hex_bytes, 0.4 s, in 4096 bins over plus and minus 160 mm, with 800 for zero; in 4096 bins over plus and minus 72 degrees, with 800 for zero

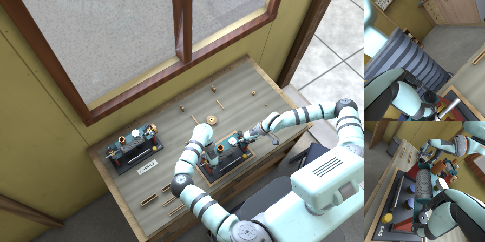R 281 1461 591, 1 100 1, -100 1 -8, 14, tips 13 21 104, 13 58 106, 5 37 53. L 100 1458 474, -1 100 0, -55 0 83, 15, tips 12 -20 104, 13 -58 106, 6 -37 53. Base. Camera 1609, -2 90 44, 100 3 0

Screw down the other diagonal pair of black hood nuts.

7FC8117F27FA7F12FACE48008008008008008008008068378057FB8057F58072E8CDB7FE80D8008008008007F380A85E800800800
